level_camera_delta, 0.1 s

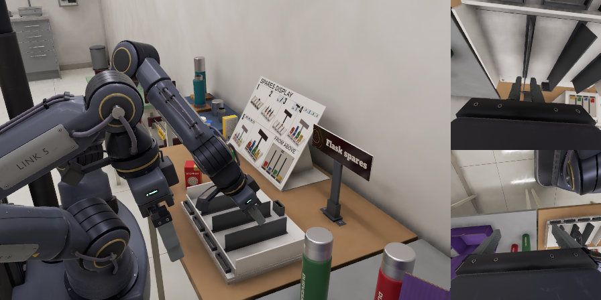R -107 374 504, 19 98 8, -40 0 92, 110. L 64 573 814, 46 87 19, -40 1 92, 18. Base. Camera 667, -1 43 90, 100 3 0

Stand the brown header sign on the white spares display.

R500500500500500500500 L534473521503500494534
